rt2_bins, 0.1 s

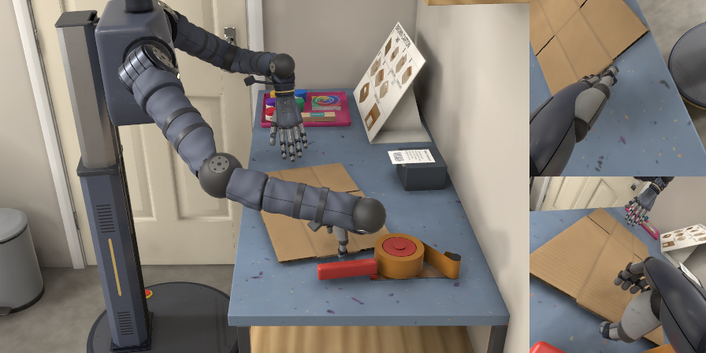R 471 -455 40, -3 26 -96, -8 96 26, 60, tips 15 9 124, 21 84 126, 4 85 125, -12 85 122, -28 87 109. L 413 90 49, -3 36 -93, -8 93 36, 28, tips 55 -104 75, 27 -141 101, 5 -153 102, -18 -145 97, -40 -123 85. Base. Camera 207 -1647 889, 8 87 -49, 99 -11 -4

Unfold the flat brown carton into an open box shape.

0 128 128 126 128 128 129 95 128 128 128 128 128 128 128 128 128 128 128 128 128 128 128 128 128 126 128 128 128 180 128 128 128 128 128 128 128 128 128 128 128 128 128 128 128 128 128 128
